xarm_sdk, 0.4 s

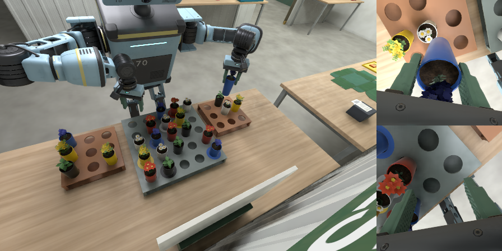R 328 -146 148, -1 1 -100, -56 -83 0, 67. L 386 338 223, 0 0 -100, -57 -82 0, 50. Base. Camera 923 -218 708, -55 35 -76, 44 89 10
right.set_servo_cartesian([327.9, -146.3, 147.5, -179.8, 0.7, -34.0])
right.set_gripper_position(516)
left.set_servo_cartesian([386.2, 338.4, 223.3, 179.9, 0.2, -34.6])
left.set_gripper_position(383)
base.move(0.0, 0.0, 0.0)

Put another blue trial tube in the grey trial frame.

right.set_servo_cartesian([345.2, -228.6, 148.3, -180.0, 0.6, -33.9])
left.set_servo_cartesian([436.9, 248.9, 224.7, 179.9, 0.1, -34.7])
left.set_gripper_position(353)
